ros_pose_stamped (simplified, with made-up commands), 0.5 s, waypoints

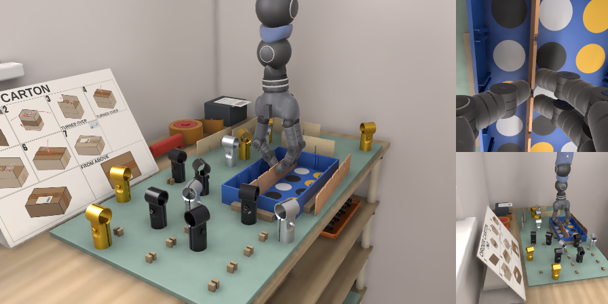R 164 -772 65, -1 9 -100, -11 99 9, 2, tips 0 -13 176, 15 11 178, -15 11 178. Base. Camera 949 -264 470, -70 -60 -38, -65 76 -1
pose: {position: {x: 0.1644, y: -0.7723, z: 0.0648}, orientation: {x: 0.055, y: -0.998, z: -0.043, w: 0.000}}
gripper: {position: 0.0017}
thumb: {thumb_x: 0.0000, thumb_y: -0.0129, thumb_z: 0.1757}
index: {index_x: 0.0152, index_y: 0.0112, index_z: 0.1776}
middle: {middle_x: -0.0152, middle_y: 0.0114, middle_z: 0.1777}
base: {forward: 0.0000, left: 0.0000, turn_left: 0.000}

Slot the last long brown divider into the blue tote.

pose: {position: {x: 0.1644, y: -0.7725, z: 0.0643}, orientation: {x: 0.055, y: -0.998, z: -0.043, w: 0.000}}
gripper: {position: 0.0145}
thumb: {thumb_x: 0.0000, thumb_y: -0.0196, thumb_z: 0.1767}
index: {index_x: 0.0152, index_y: 0.0172, index_z: 0.1776}
middle: {middle_x: -0.0152, middle_y: 0.0174, middle_z: 0.1777}
